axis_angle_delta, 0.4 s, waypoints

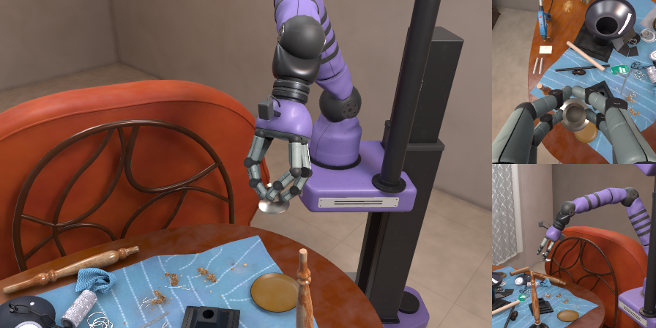R 298 536 371, 20 47 -86, 87 -49 -6, 0, tips 18 -9 146, 18 4 146, -18 20 147, -18 -20 147. Camera 356 1116 769, -3 -86 -51, -100 3 1

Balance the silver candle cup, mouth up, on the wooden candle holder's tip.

position: -7.0 2.8 0.2; rotation: 0.02 0.09 1.00 1.6; gripper: 0.0; thumb: 0.0 0.2 -0.1; index: 0.0 -0.4 -0.2; middle: 0.0 -0.5 -0.1; ring: 0.0 0.5 -0.1
